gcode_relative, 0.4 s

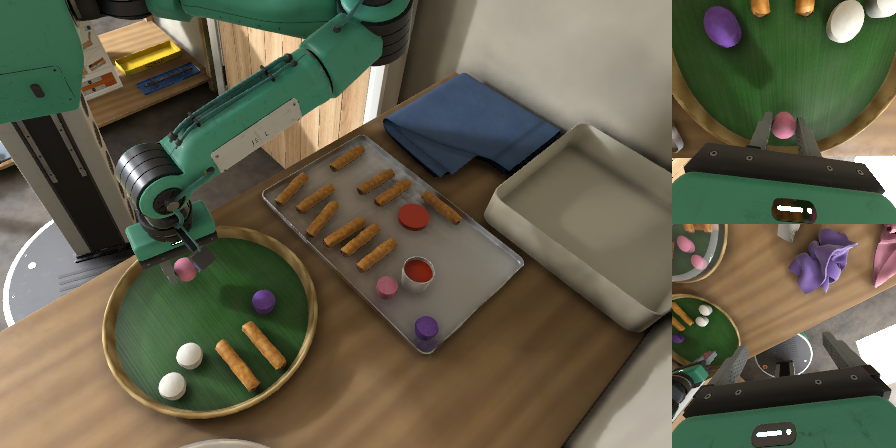R 568 -107 1052, 0 0 -100, 0 -100 0, 110. L 447 213 822, -1 0 -100, 14 -99 0, 34. Base. Camera 889 240 1475, -54 28 -79, 38 92 6

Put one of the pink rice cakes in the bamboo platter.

T2 G91 G1 X-0.2 Y-1.6 Z-8.7 A0.0 B0.0 C0.0 S33.8
